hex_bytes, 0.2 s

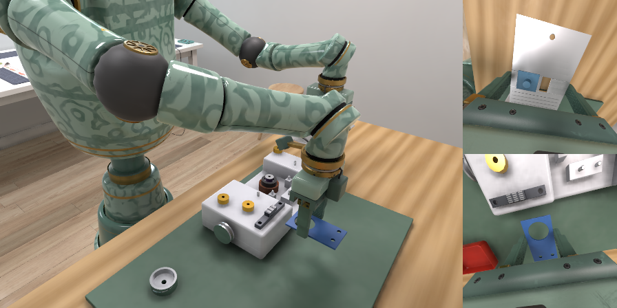R 150 415 456, 0 100 1, 62 0 78, 53. L 256 395 801, 0 100 0, 78 0 -62, 106. Base. Camera 513, 0 51 86, 100 0 0

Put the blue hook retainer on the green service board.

7F77F89C5808803800A0080080080080080080022E800800800
